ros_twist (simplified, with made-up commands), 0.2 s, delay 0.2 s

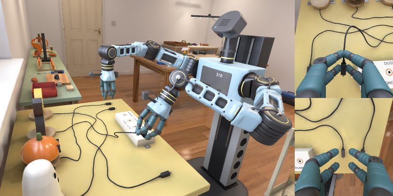R 607 -235 837, 0 0 -100, 1 -100 0, 21, tips 19 -19 131, 19 18 131, -19 18 131, -19 -18 131. L 600 172 841, 57 -2 -82, -5 -100 -1, 0, tips 19 4 130, 19 -5 132, -19 -11 130, -19 10 130. Base. Camera 871 679 1187, -45 -82 -35, -89 46 7

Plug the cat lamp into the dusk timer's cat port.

right_twist: {linear: {x: 0.000, y: 0.000, z: 0.000}, angular: {x: 0.00, y: 0.00, z: 0.00}}
right_gripper: {position: 0.021}
right_thumb: {thumb_x: 0.000, thumb_y: 0.000, thumb_z: 0.000}
right_index: {index_x: 0.000, index_y: 0.000, index_z: 0.000}
right_middle: {middle_x: 0.000, middle_y: 0.000, middle_z: 0.000}
right_ring: {ring_x: 0.000, ring_y: 0.000, ring_z: 0.000}
left_twist: {linear: {x: -0.031, y: -0.053, z: 0.023}, angular: {x: -0.02, y: -0.72, z: 0.08}}
left_gripper: {position: 0.000}
left_thumb: {thumb_x: 0.000, thumb_y: 0.000, thumb_z: 0.000}
left_index: {index_x: 0.000, index_y: 0.000, index_z: 0.000}
left_middle: {middle_x: 0.000, middle_y: 0.000, middle_z: 0.000}
left_ring: {ring_x: 0.000, ring_y: 0.000, ring_z: 0.000}
cmd_vel: {linear: {x: 0.000, y: 0.000}, angular: {z: 0.00}}
